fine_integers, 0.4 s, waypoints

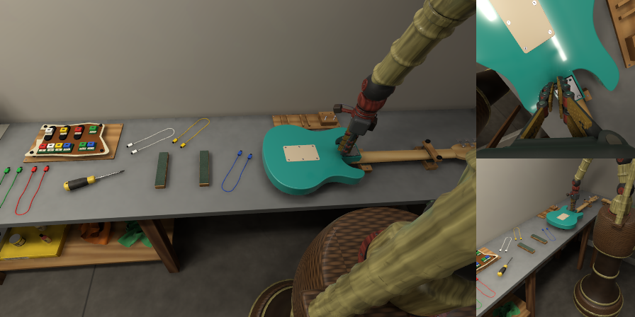R 507 -94 105, -1 0 -100, 89 -45 -1, 7. Base. Camera -89 362 832, 62 -7 -78, -7 -100 3
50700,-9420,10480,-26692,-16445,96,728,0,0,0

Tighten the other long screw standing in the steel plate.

51085,-9944,10511,-31314,-2217,7,45,17,-17,-1
